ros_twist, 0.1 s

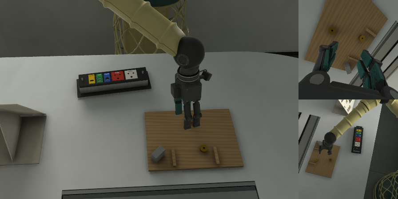R 907 -181 120, 25 1 -97, 97 0 25, 62. Base. Camera 1429 -487 969, -58 20 -79, 29 96 2

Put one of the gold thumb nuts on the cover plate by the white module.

twist: {linear: {x: 0.153, y: 0.091, z: -0.062}, angular: {x: -0.01, y: 0.55, z: 0.07}}
gripper: {position: 0.062}
cmd_vel: {linear: {x: 0.000, y: 0.000}, angular: {z: 0.00}}
